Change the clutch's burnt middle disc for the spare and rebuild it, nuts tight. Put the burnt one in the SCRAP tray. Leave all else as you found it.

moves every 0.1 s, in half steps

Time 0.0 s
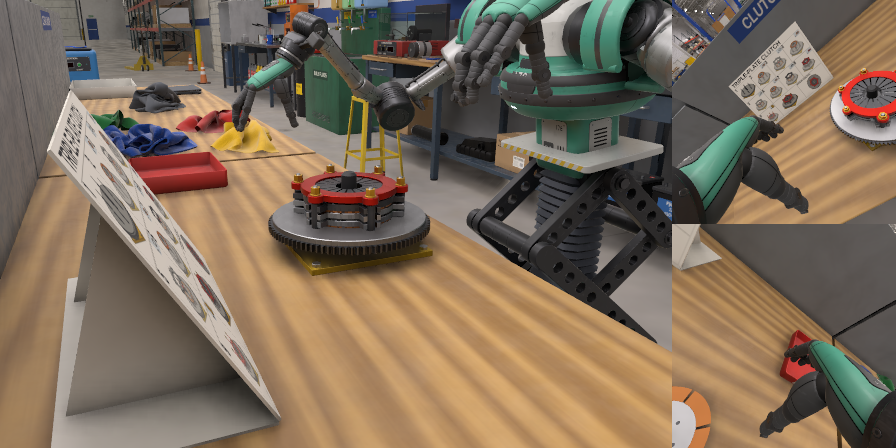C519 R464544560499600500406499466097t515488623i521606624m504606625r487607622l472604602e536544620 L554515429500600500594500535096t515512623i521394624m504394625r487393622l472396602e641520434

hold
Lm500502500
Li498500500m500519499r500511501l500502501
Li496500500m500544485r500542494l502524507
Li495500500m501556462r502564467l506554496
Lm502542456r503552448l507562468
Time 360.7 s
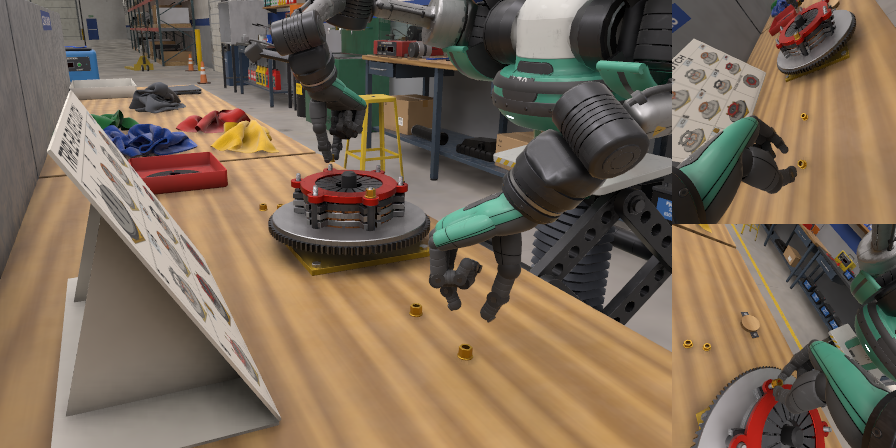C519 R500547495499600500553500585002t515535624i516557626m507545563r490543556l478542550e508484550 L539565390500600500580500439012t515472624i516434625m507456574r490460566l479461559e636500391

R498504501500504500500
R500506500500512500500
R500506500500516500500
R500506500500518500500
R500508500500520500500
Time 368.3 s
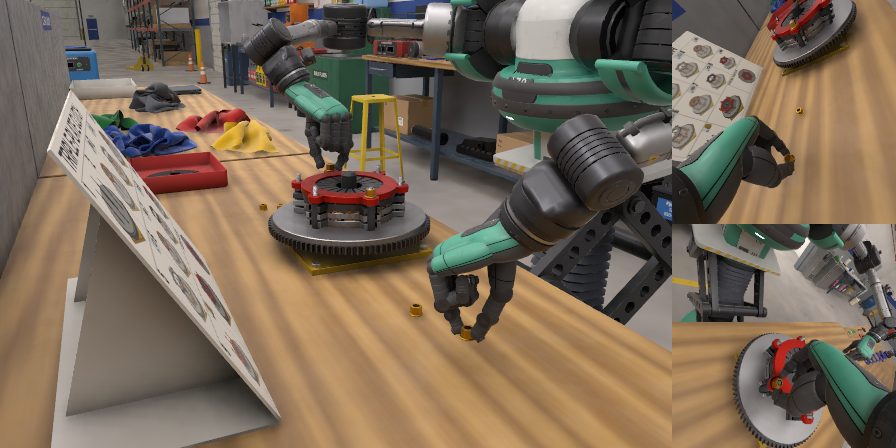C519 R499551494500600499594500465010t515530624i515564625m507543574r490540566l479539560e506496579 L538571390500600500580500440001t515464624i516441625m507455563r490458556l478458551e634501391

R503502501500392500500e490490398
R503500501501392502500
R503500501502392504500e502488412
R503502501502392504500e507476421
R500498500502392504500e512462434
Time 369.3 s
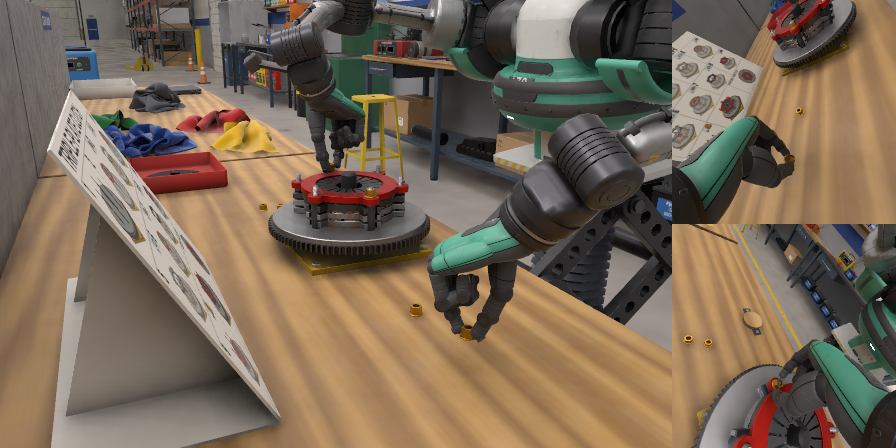C519 R500551495500600499553500585010t515530624i515564625m507543574r490540566l479539560e507487550 L538571390500600500580500440001t515464624i516441625m507455563r490458556l478458551e634500391

Rt500502500i500497500 L500470500
R500500500501502502500t500504500i500495500 L500438500
R501500502501504502500t500504500i500495500 L500412500
R501500502500506500500t500504500i501494500 L499400503
R500498500500514500500t500504500i501494500 L497394504500496500500
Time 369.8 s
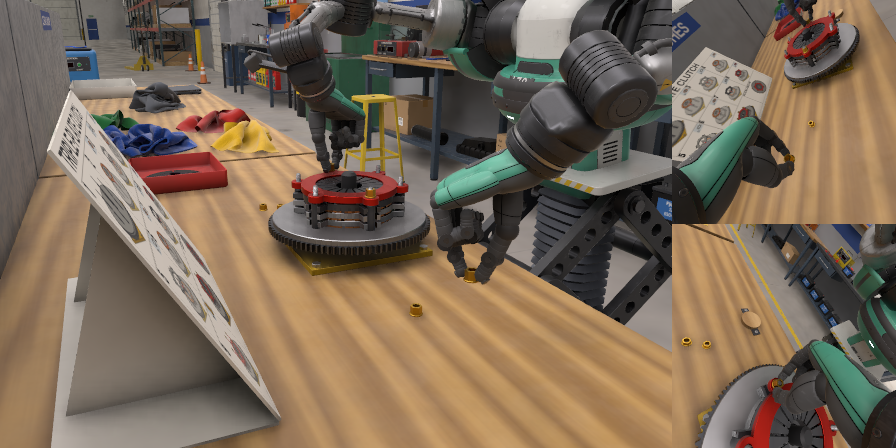C519 R500551495500600500556500583004t515533624i516559626m507543574r490540566l479539560e507487550 L538551390500600500580500440001t515464624i516441625m507455563r490458556l478458551e637499391

R498498501500528500500t500501500i500498500 L498402505502490499500
R498500501500560500500t501506498i501493497m500500499r500500499l500500499e495504521 L498438513502478499500
R497500499500592500500t502511496i502488495m500500497r500500497l500500497 L497476520500468500500
R497500499502606499500t502514495i503486494l501500497e493506558 L496494523500464500500
R498498501499610498500t502512496m500500497r500500497 L496498523502462499500
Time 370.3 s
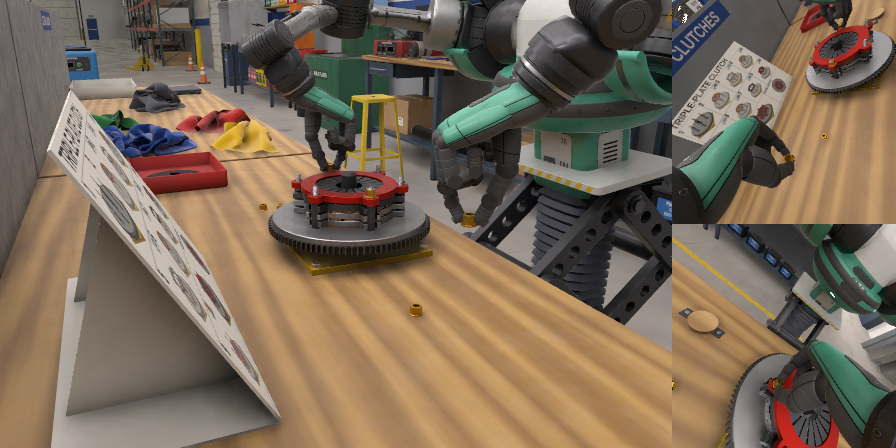C519 R500551495499600501596500527000t514535624i517558625m507543572r490540564l479539557e506489558 L538541394500600500593500462001t515464624i516441625m507455563r490458556l478458551e641499393

R498498501500610500500t502513496i502485495m500500497r500500497l501501497e498496583 L496500523502462499500
R498498501500608500500m500500497 L496500523500464500500
R498496501499608498500t503513496m500500497r500500497e513488598 L496498523500462500500
R498498501497608499500m500500497r500500497l500500498 L496500523500462500500
R498498501498604501500e525482591 L496498523500462500500
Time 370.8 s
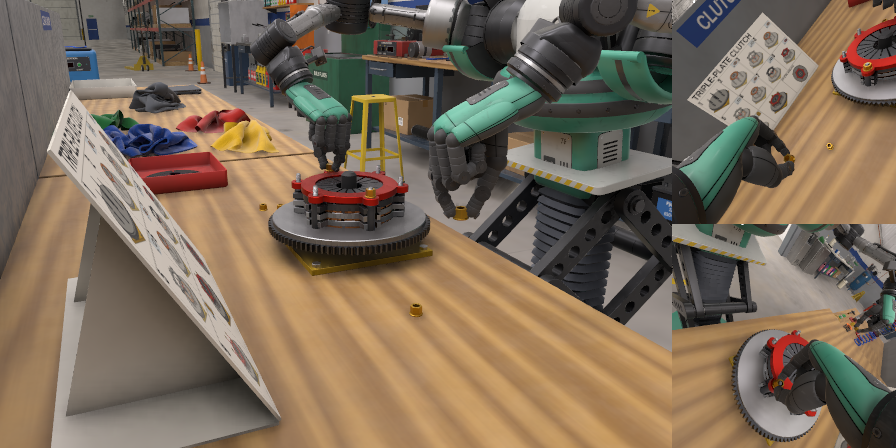C519 R500551495500600501576501435001t514535624i516558626m507543567r490540559l479540554e507487581 L537541399500600500600500497001t515464624i516441625m507455563r490458556l478458551e645500394

R498498501500600500500m500500497r500501497l500500498 L496500523500462500500
R498498501500594500500e532466562 L498500522500462500500
R499498503498590501500 L498500522500464500500
R499498503498582501500t503513496m500501498r499501499l500501499e527466536 L497500520500464500500
R501498502498576501500e520482528 L497500520502466499500
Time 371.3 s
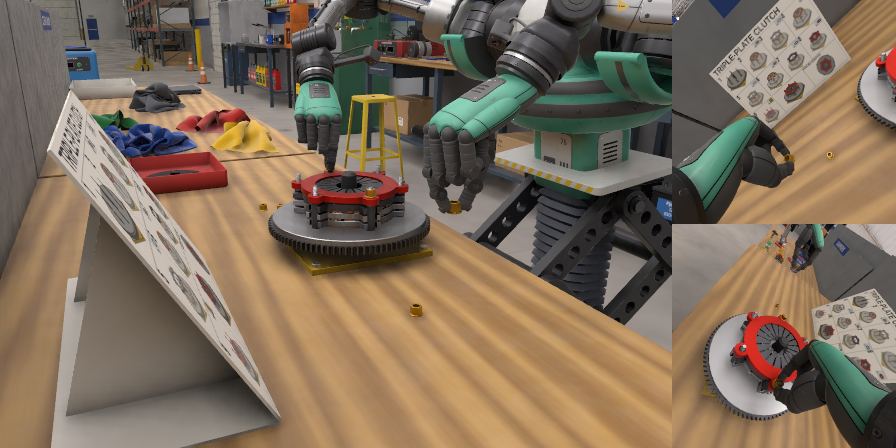C519 R499551495501600501504501400002t515535624i516558626m507544564r490541557l479541552e515479596 L536540405499600500595501531001t515464624i516441625m507455563r490458556l478458551e643499393

R501498502500572500500e512492518 L496500518502470499500
R503498501500570500500r500501499l500501499e506504515 L498500517499474498500
R503498501501570502500 L498498513499476498500
R503498501501572502500 L500500512500480500500
R503498501501574502500 L500500509500486500500
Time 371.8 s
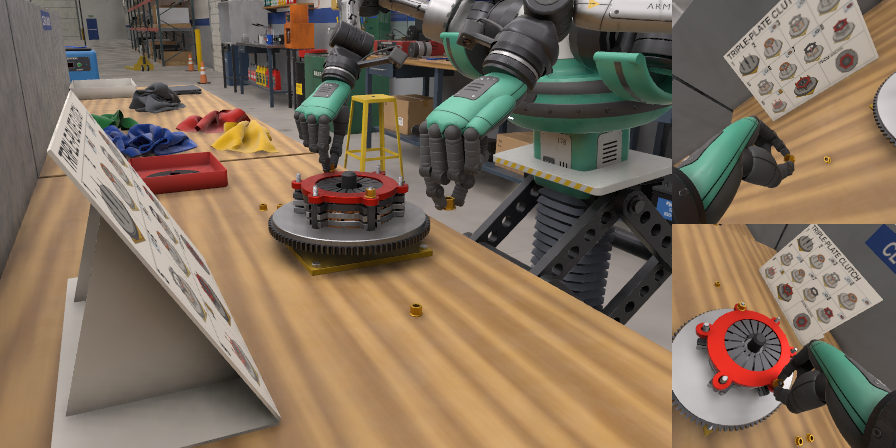C519 R499551495501600500442501419002t514535624i516558626m507545563r490542556l478542551e516478597 L535541408499600500586500551001t515464624i516441625m507455563r490458556l478458551e638498392

R502498499501578502500 L501500506500490500500
R502498499503584501500 L500498504500494500500
R502498499503590501500e479476420
R504498498503596501500
R504498498503600501500e484480397
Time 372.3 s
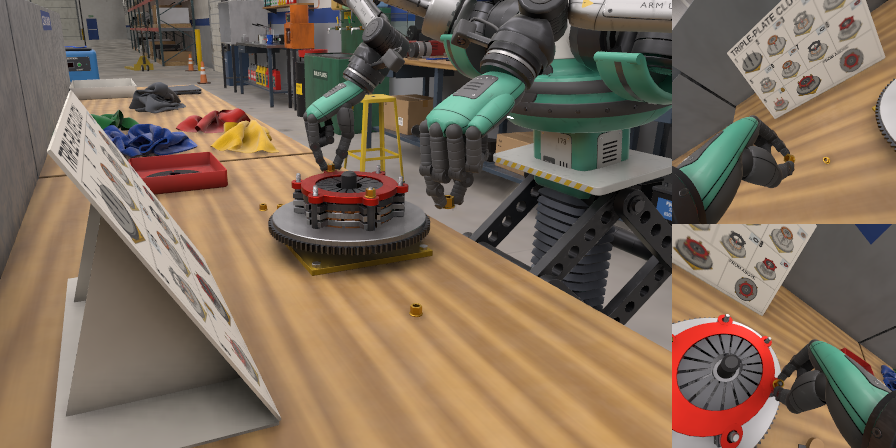C519 R499551495501600499401501487002t514535624i516557626m507545563r490542556l478542551e511474581 L535540409499600500584501554001t515464624i516441625m507455563r490458556l478458551e637497391

R504500498503604501500
R504500498503606501500t505513496r500501500e495494395
R504500498504608498500e500500404
R504498498504608498500 Lt503488496i502514495r500499499
R504500498504608498500e508504427
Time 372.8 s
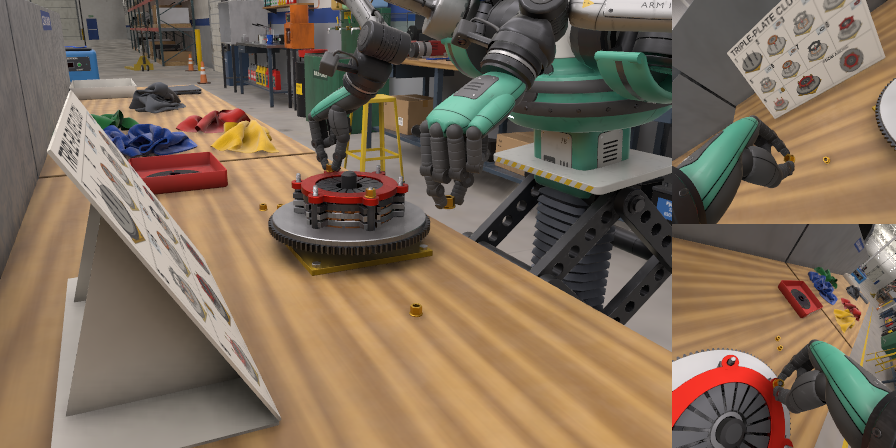C519 R499551495500600499434501575002t515535624i516558626m507545563r490543556l478542551e510474557 L535541409499600500584500554001t516464624i516441625m507455563r490458556l478458551e637497391

R504500498504604498500e520482432 L500500500
R504498498502570499500
Re508490482
hold
hold
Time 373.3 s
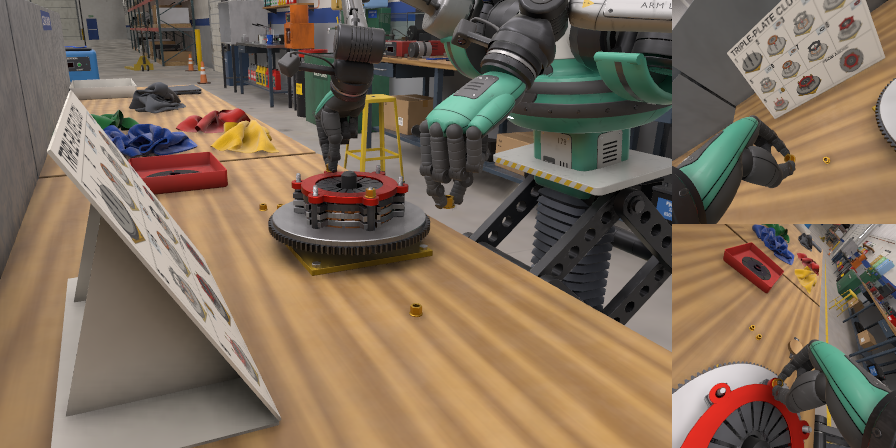C519 R500551495500600499469500595002t516535624i516558626m507545563r490543556l478542551e513471548 L535540409499600500584501554001t516464624i516441625m507455563r490457556l478458551e637497391

hold
hold
R501498497500500500500 Lt500487496
L502500499
Rt501512496
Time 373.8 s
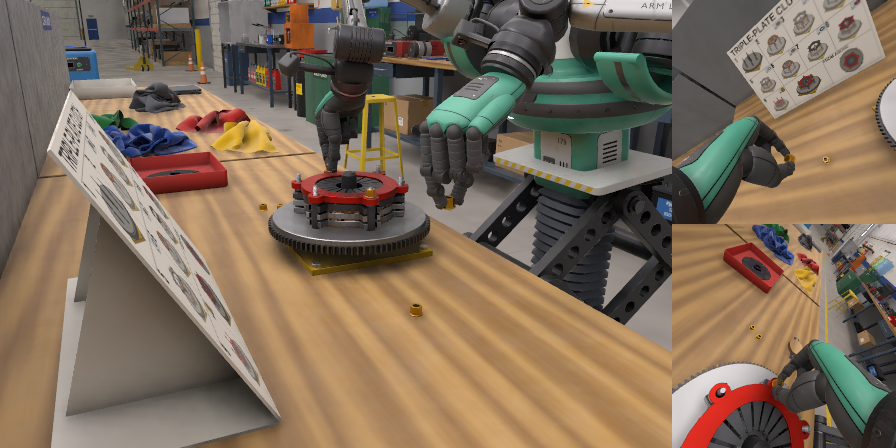C519 R500551495500600500469500595002t517535624i516558626m507545563r490543556l478542551e513471548 L535541409499600500584500554001t515464624i516441625m507455563r490457556l478458551e637498391

hold
hold
hold
L500500500
Rt501508498i502490497
R500500500t500502499i500498499
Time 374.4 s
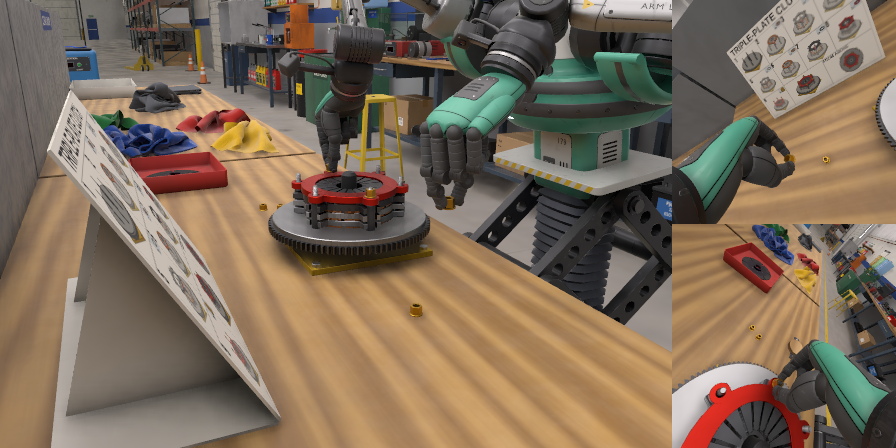C519 R500551495500600500469500595002t516535624i516558626m507545563r490543556l478542551e513471548 L535541409499600500584500554001t515464624i516441625m507455563r490457556l478458551e637498391

R500500500500494500500t500499500i500501500
R500498500500484500500t500499500i500501500
R502498499500466500500t500498500i500502500
R501500502500434500500t500497500i500502500
R501500502498406501500t500496500i499505499m500500502r500499502l500499501e505472545
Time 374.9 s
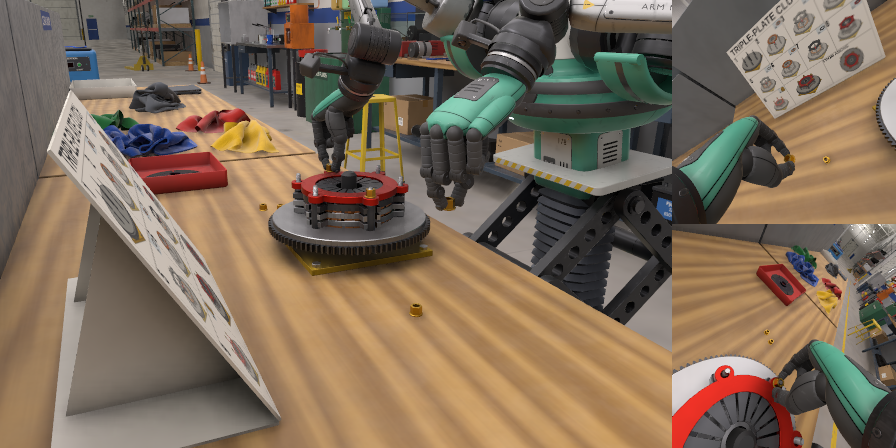C519 R499551495500600500437500577007t516532624i516562626m507545563r490543556l478542551e513469551 L535541409499600500584500554001t515464624i516441625m507455563r490457556l478458551e637498391

R501498502498394501500m500499505r500500504l501498505
R499498503498394501500t499499500i499502499m500499504r500499504l500499504
R498498501498394501500m499499507r500497504l501498504e503490588 L500500500
R498498501498394501500i500499500r500497504l500499504
R498498501498396501500m499500505r500499504l501499504e509506600
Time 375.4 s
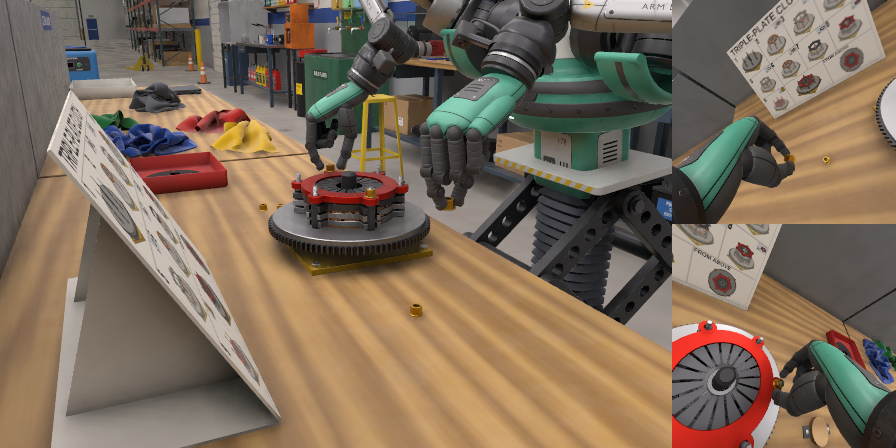C519 R499551495500600500400500490009t515530624i515565625m506543571r490540563l478539557e513465571 L535541409499600500584500554001t515464624i516441625m507455563r490457556l478458551e637497391

R498500501498398501500m500500502r500501503e507532608
R498500501497400499500m500500502r500500502e505558609
R496500502497404499500m500501502r500500502l500500501e508566596
R496498502497410499500
R498500501497416499500
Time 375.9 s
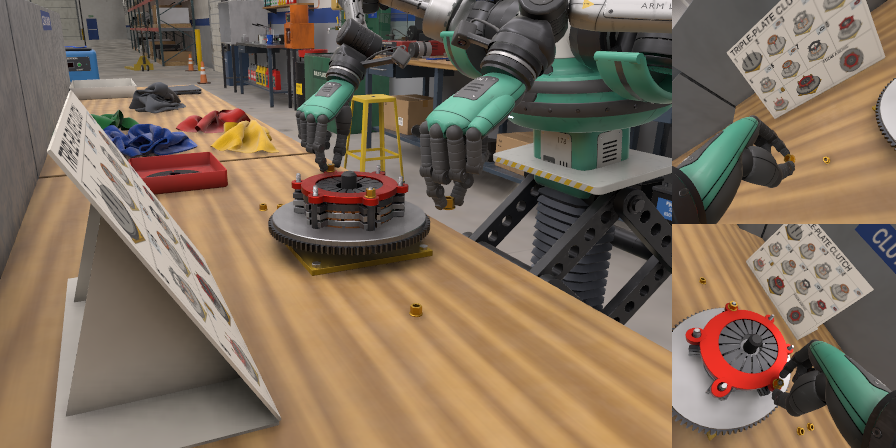C519 R499551495500600501444501417010t515530624i515564625m506544574r490540566l479539559e515476595 L535541409499600500584500554001t515464624i516441625m507455563r490457556l478458551e637497391

R497500499497422499500
R495498498497426499500e497540520
R495498498497424499500e488566511 Le499500498
R496502502499422498500e483572498
R499502503499416498500
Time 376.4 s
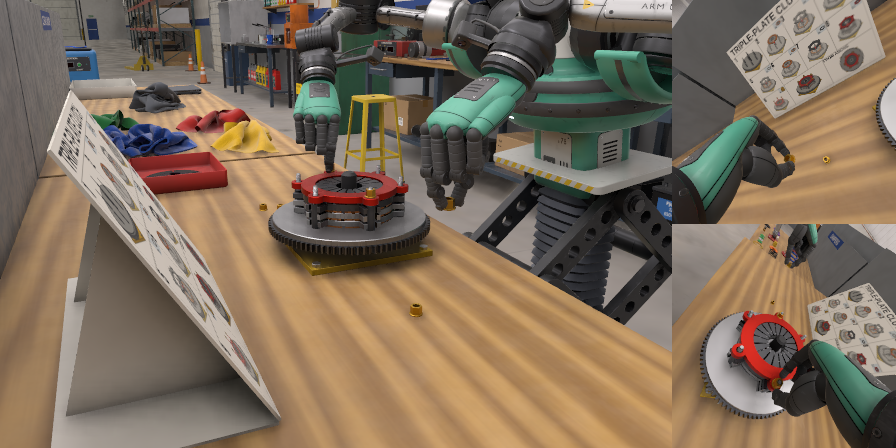C519 R499551495500600501513501401010t515530624i515564625m506544574r490540566l479539559e514488599 L535541409499600500584501554001t515464624i516441625m507455563r490457556l478458551e637497391

R500500500497408499500
R501500497498400501500
R501500497500396500500e468520422
R503500496500394500500
R502500499500394500500e475506402
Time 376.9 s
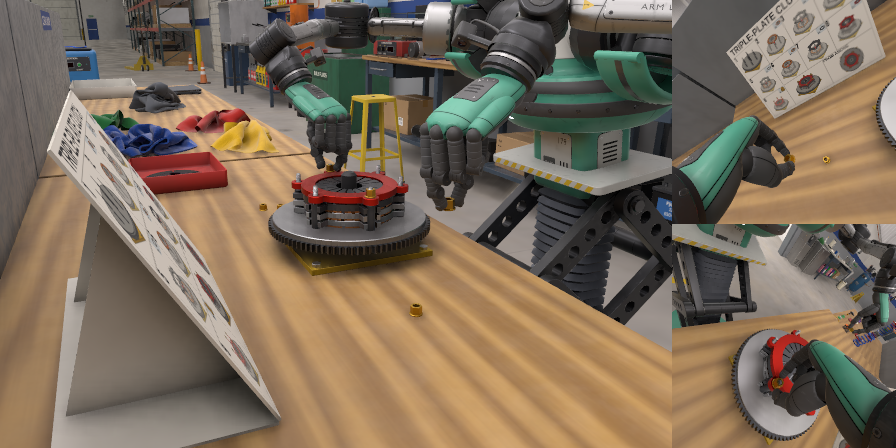C519 R499551494500600500587500451010t515530624i515564625m506544574r490540566l479539559e507496583 L535541409499600500584500554001t515464624i516441625m507455563r490457556l478458551e637497391

R502500499500394500500
R502500499501392502500e491492400
R504502500501392502500
R503500501502392504500e503486418
R501500502502392504500e508470423
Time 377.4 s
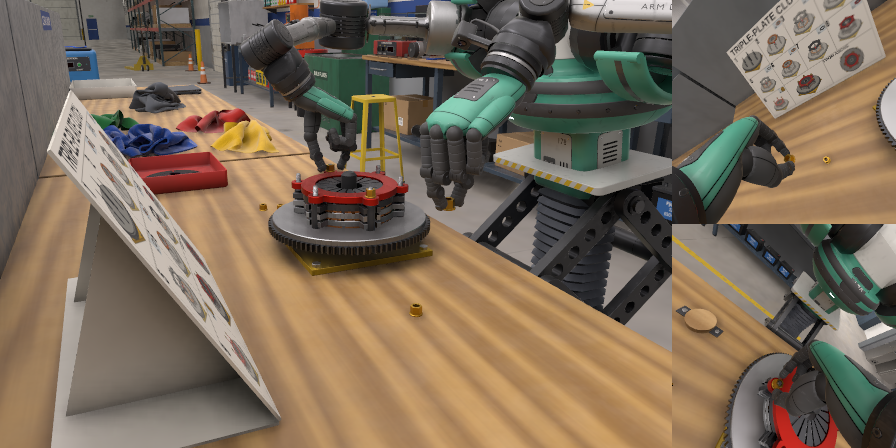C519 R500551494500600499589500545010t515530624i515564625m506544574r490540566l479539559e505495560 L535541409499600500584500554001t515464624i516441625m507455563r490457556l478458551e637497391

R501498502502392504500e513454436
R499498503502404504500e513454454
R499500503502444504500
R499500503503480501500
hold
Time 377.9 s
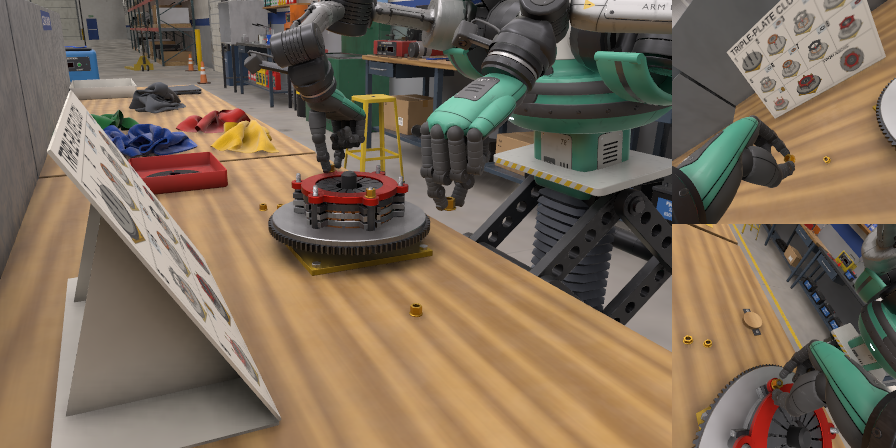C519 R500551495501600500552500585010t515530624i515564625m506544574r490540566l479539559e507487550 L535541409499600500584500554001t515464624i516441625m507455563r490457556l478458551e637498391

R498500501
Rt500503500i500496500
R500498500499502503500t500504500
R500498500499504503500t500504500i500495500
R498500501500504500500t500504500i501495500
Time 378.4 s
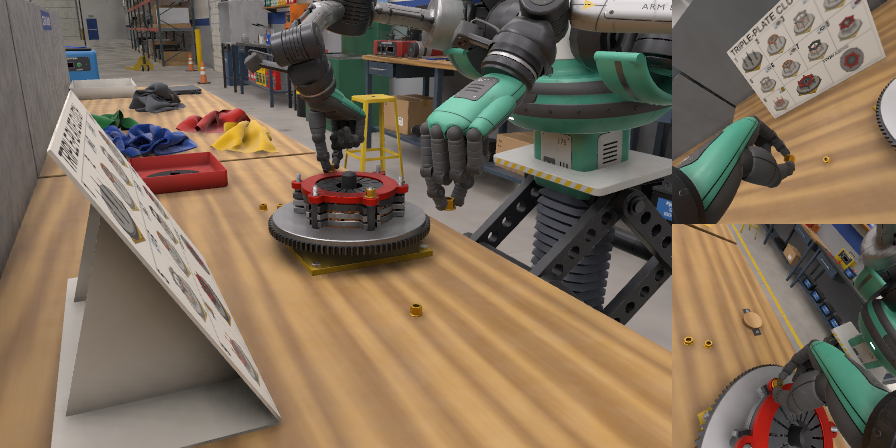C519 R500551495499600500554501584005t515533624i516560626m506544575r490540566l479539559e507487550 L535541409499600500584500554001t515464624i516441625m507455563r490457556l478458551e637498391

R498500501500508500500t500499500i501495500
R500500500500516500500t500502499i500498499
R500500500500534500500t501507498i501493498m500500498r500500499l500500499e499500510
R498500501500566500500t502513496i502488495m500500497r500500497l501500497
R497498499500594500500t502514496i503486495e493508545
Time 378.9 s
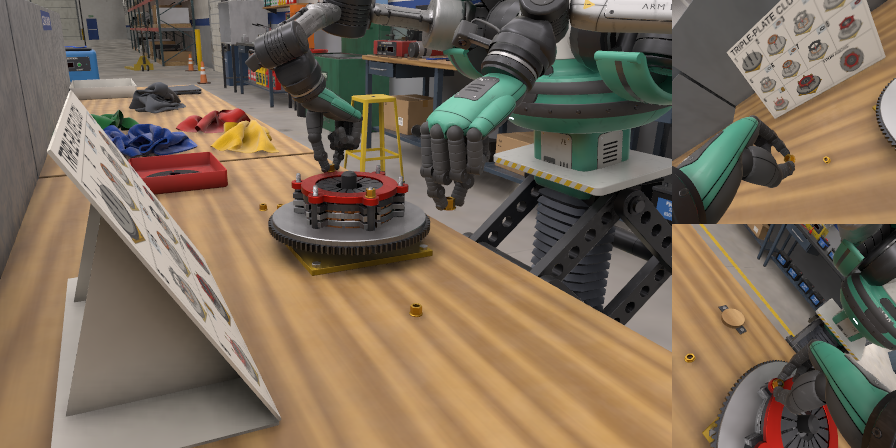C519 R500551495499600500581501559002t514535624i516558625m506544572r490540564l479539558e506488553 L535541409499600500584500554001t515464624i516441625m507455563r490457556l478458551e637497391

R498498501499608498500t502514496m500500497r500500497
R496498502499610498500i502486495m500500497r500500497l501500497e494502576
R496498502501610497500t503513496m500500497
R498498501500608500500t505512496m500500497r500500497e506490590
R498498501500608500500m500500497r500500497l500500498
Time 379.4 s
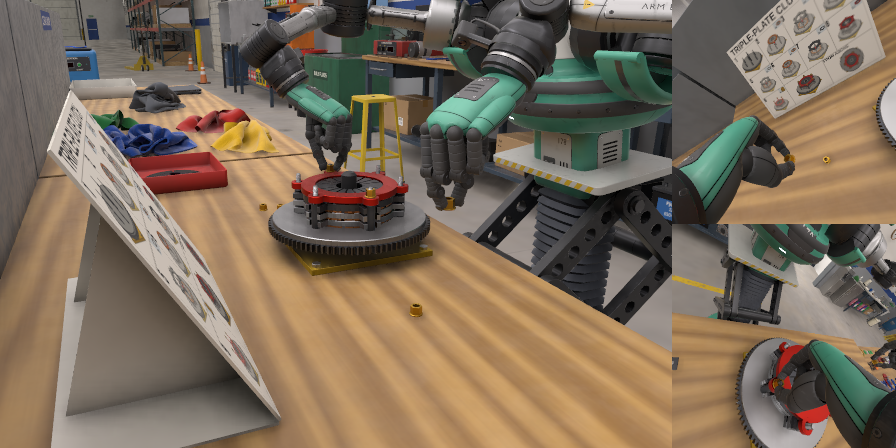C519 R499551495499600501594501465000t514536624i517558626m506544568r490540560l480539554e506489572 L535541409499600500584500554001t515464624i516441625m507455563r490457556l478458551e637497391

R498498501500606500500e522484598
R499498503498604501500m500500497r500501497l500501498
R499498503498600501500e530472579
R498498501497594499500
R498498501498588501500m500501498r499501499l500501499
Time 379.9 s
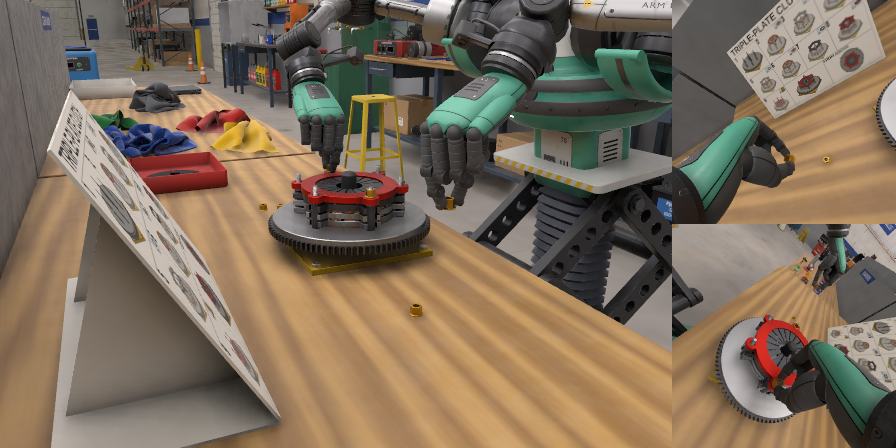C519 R499551495501600501530501404001t515535624i517558626m506544565r491541557l479540552e512483593 L535541409499600500584500554001t515464624i516441625m507455563r490457556l478458551e637497392

R501498502500580500500e524470530
R501498502500574500500e519480526
R501498502500570500500m500500499r500502499l500501499e512492518
R503498501500570500500e505502509
R503498501500572500500
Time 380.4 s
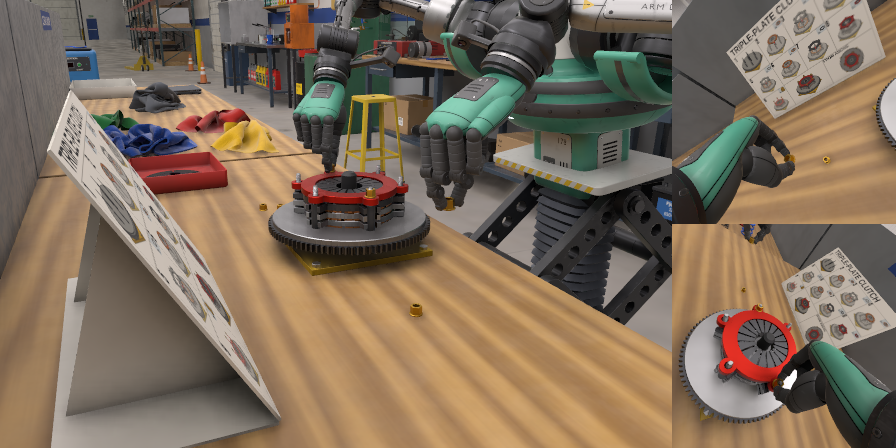C519 R499551495501600500463501407002t515535624i517558625m506545563r490543556l478542551e516479599 L535541409499600500584500554001t515464624i516441625m507455563r490457556l478458551e637497391

R503498501501574502500
R500498500503576501500
R502498499502580499500 Lt500488496
R503498501500586500500
R503500501503590501500e479478420
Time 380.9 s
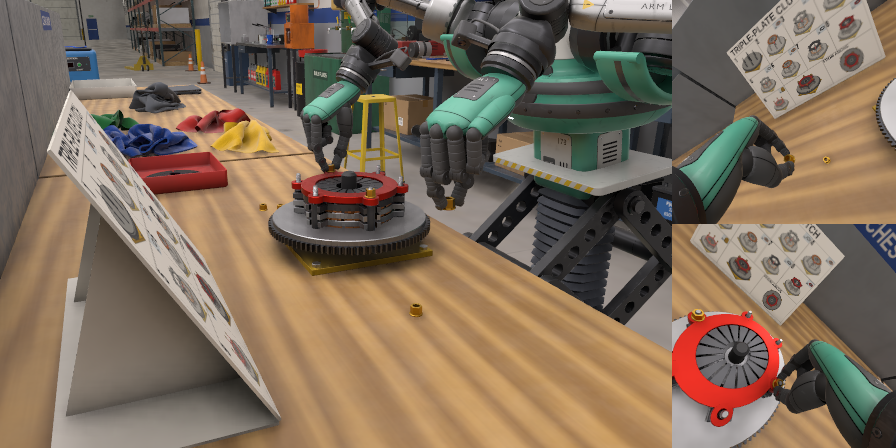C519 R499551495501600499410500456002t514535624i517558625m506545563r490543556l478542550e513476590 L535541409499600500584500554001t515464624i516441625m507455563r490457556l478458551e637498391

R502500499503596501500
R504498498503602501500e483484395
R502500499504606498500t504514496i501487495
R502500499504608498500e496494397
R504498498504608498500e501498403
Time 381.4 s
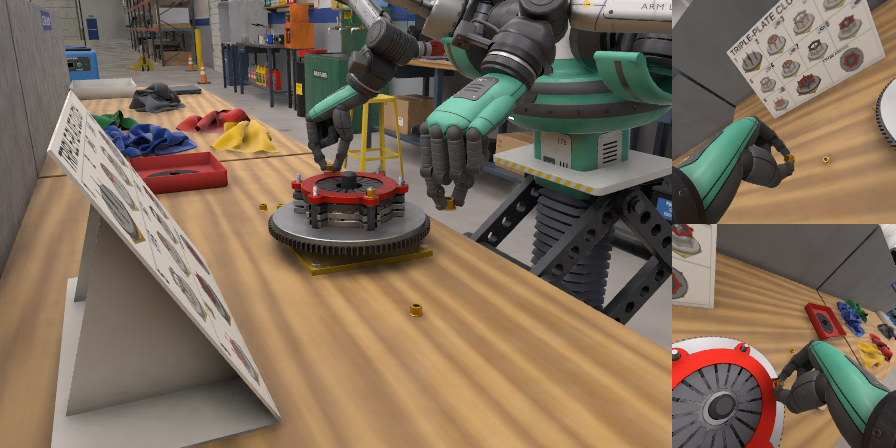C519 R499551495500600498411501547002t514534624i516557625m506545563r490543556l478542550e509473565 L535541409499600500584501554001t514464624i516441625m507455563r490457556l478458551e637498391

R504498498504608498500
R502500499504610498500e509504424
R503500501504600498500e521478434
R504498498502562499500
hold
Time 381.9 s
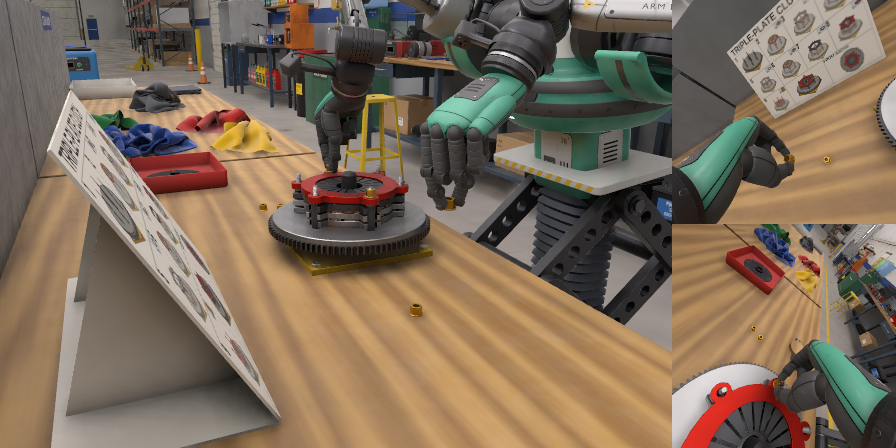C519 R499551495499600500469500595002t514535624i516558625m506545563r490543556l478542550e512472548 L535541409499600500584500554001t514464624i516441625m507455563r490457556l478458551e637497391

hold
hold
hold
hold
hold
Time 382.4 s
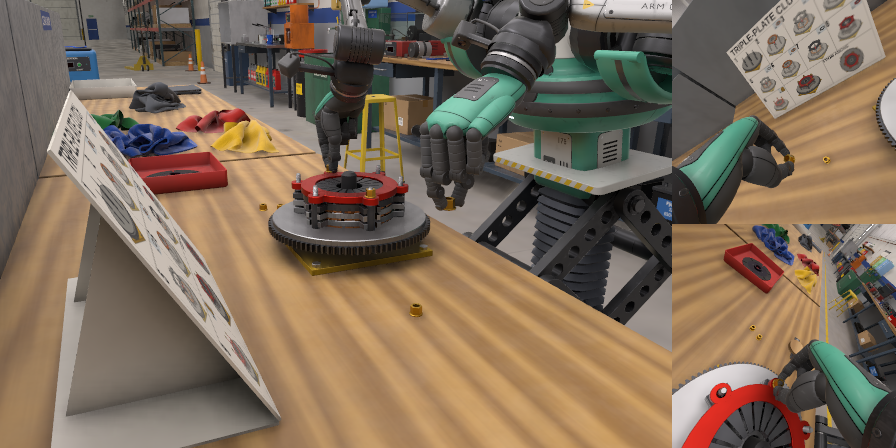C519 R499551495499600500469500595002t515535624i516558625m506545563r490543556l478542550e512472548 L535541409499600500584500554001t514464624i516441625m507455563r490457556l478458551e637497391

hold
R503500501t503509497i501491497
R503500501500496500500t501503499i501497499
R503498501500486500500t500499500i500501500
R502498499500472500500i500501500 Lt502488496
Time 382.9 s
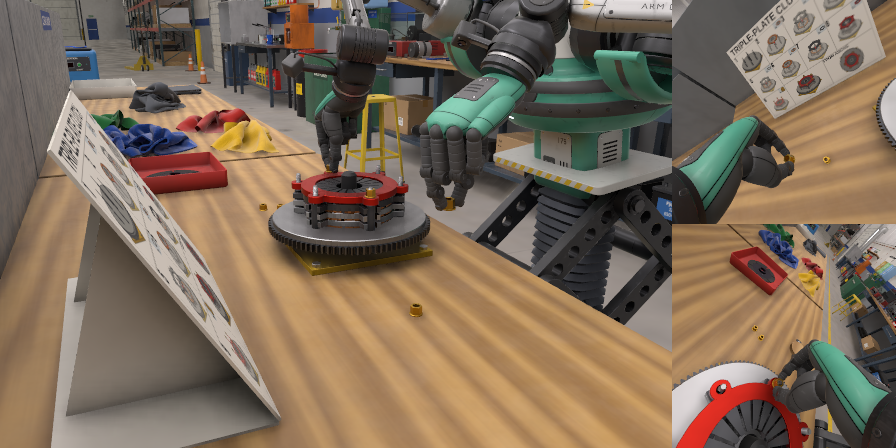C519 R500551495500600500462500592004t515534624i516560626m506545563r490543556l478542550e512471549 L535541409499600500584500554001t514464624i516441625m507455563r490457556l478458551e637497391

R503500501500442500500t499498500i499502500e504480520
R501500502500412500500t499497500i499502500
R501498502500396500500t499496500i499503500e503472560
R498498501498392501500t500497500i500503499
R498498501498394501500e504482587
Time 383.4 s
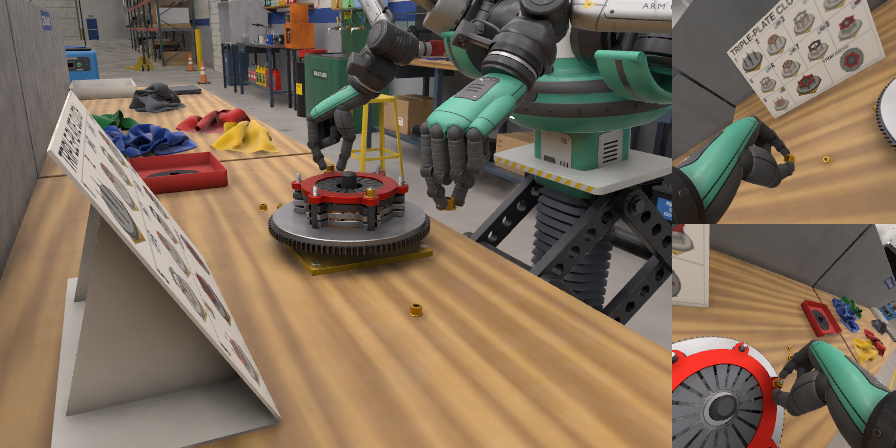C519 R500551495500600500405500533010t514530624i515564625m506545563r490543556l478542550e513466561 L535541409499600500584500554001t515464624i516441625m507455563r490457556l478458551e637497391

R499500503498394501500m500500502r500499502l500499501
R498498501498396501500m500499505r500498504l500498505e509504603
R498498501497398499500i500500501m500497506r500497505l500499504e507528608
R498498501497400499500m500500505r500499506l501498504e508546610
R496500502497402499500i500499500m500500504l501499504e508562598
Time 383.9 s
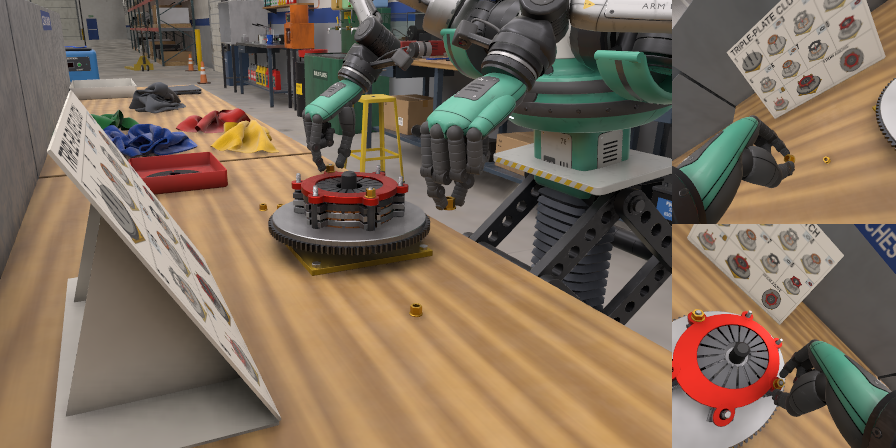C519 R500551495501600501418501442010t515530624i515565626m506543569r490540562l479539555e514470587 L535541409499600500584500554001t515464624i516441625m507455563r490457556l478458551e637497391

R496502502498408501500m500501505r500501504l501499504
R496500502497414499500m500500505r500500502
R497500499497420499500m500500502r500500502
R496498497497426499500m500500501r500499501l500500501e498538522
R496500497497428499500m500500501e488564516
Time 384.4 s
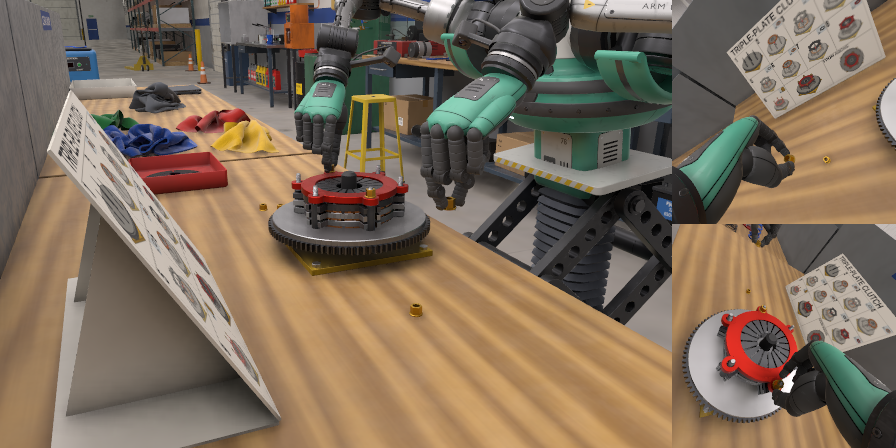C519 R500551495499600501481501402010t515530624i515564625m507543573r490540566l479539559e516480599 L535541409499600500584501554001t515464624i516441625m507455563r490457556l478458551e637497391

R496500502499424498500e484578504
R496502502499418498500
R498500501499408498500
R501500497499402498500
R503500496499396498500e469518423
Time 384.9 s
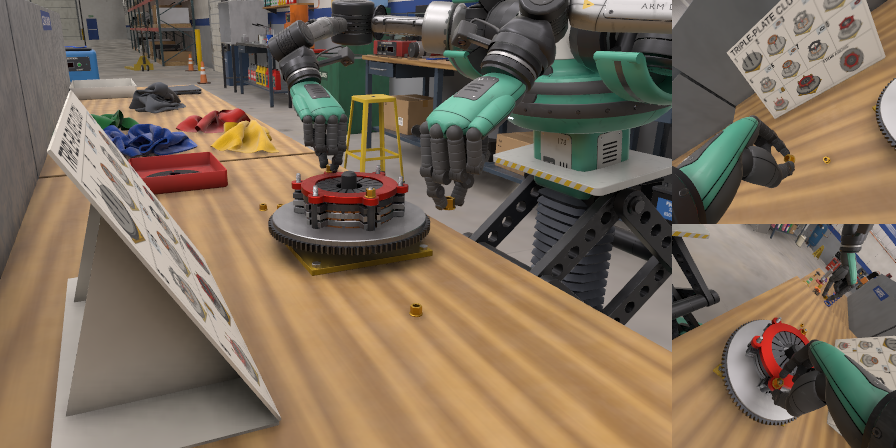C519 R499551495500600500558500419010t515530624i515564625m507543574r490540566l479539559e510494593 L535541409499600500584501554001t515464624i516441625m507455563r490457556l478458551e637498391

R503500496500394500500
R504500498500394500500
R503502501500394500500e480508401
R502500499500392500500e489490401
R502500499501392502500
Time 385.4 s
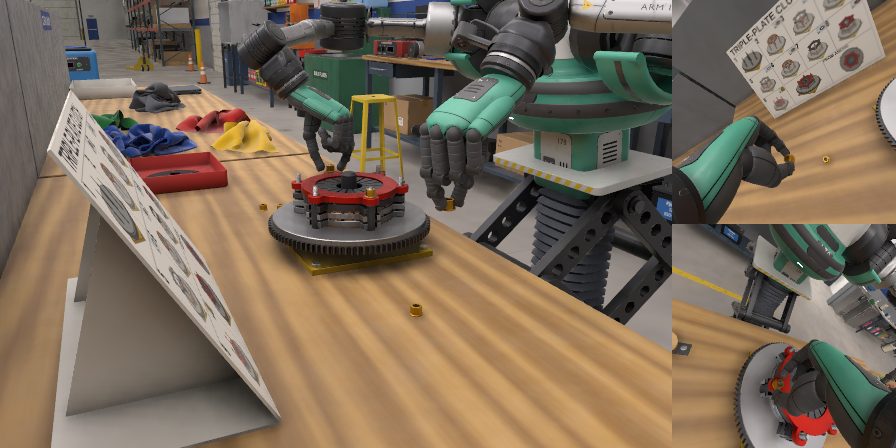C519 R500551495500600499600500504010t515530624i515564625m507543574r490540566l479539559e505496569 L535541409499600500584500554001t515464624i516441625m507455563r490457556l478458551e637498391

R502498499501392502500e502488412
R503500501502392504500e507476421
R501500502502392504500e512460434
R502498504502398504500e513454449
R500498504504436503500
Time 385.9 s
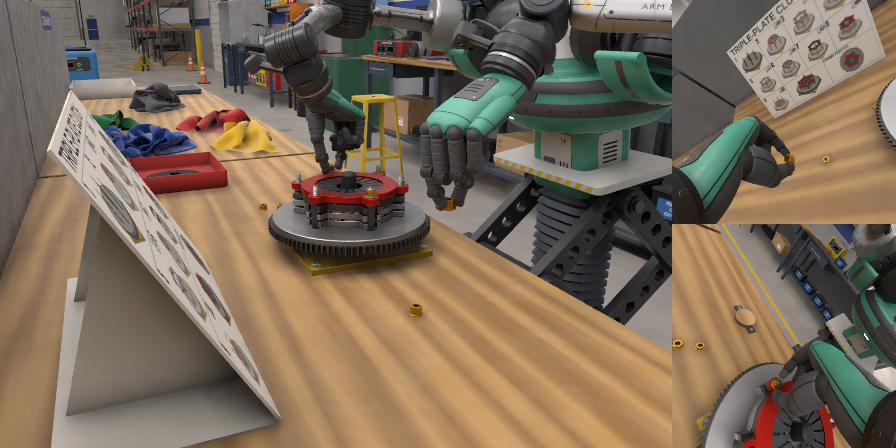C519 R500551495500600499556501583010t515530624i515564625m507543574r490540566l479539559e507489551 L535541409499600500584500554001t515464624i516441625m507455563r490457556l478458551e637497391

R499498503503476501500
hold
hold
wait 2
Rt500505500i500496500
hold
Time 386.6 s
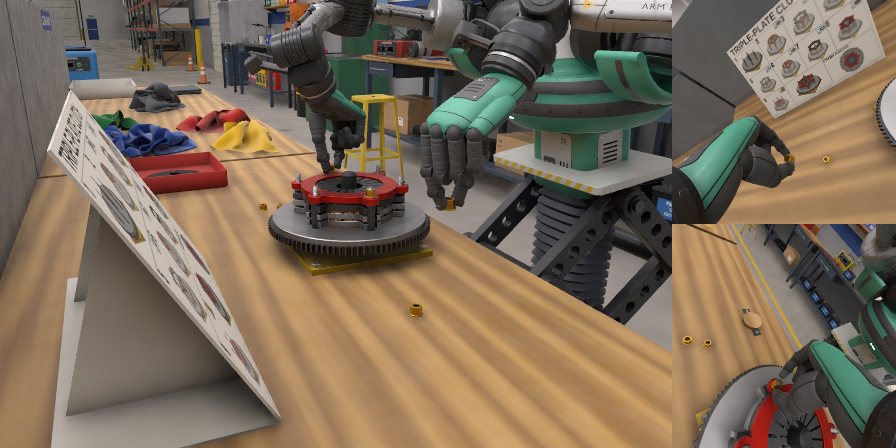C519 R500551495500600500553500585009t515530624i515564625m507543574r490540566l479539559e507488550 L535541409499600500584500554001t515464624i516441625m507455563r490457556l478458551e637497391

R498500501498504501500i500496500
R498500501500506500500t500499500i500496500e501494497
R500500500500514500500i501496500
R500498500500528500500i501496500
R498500501500558500500t501505499i501497499
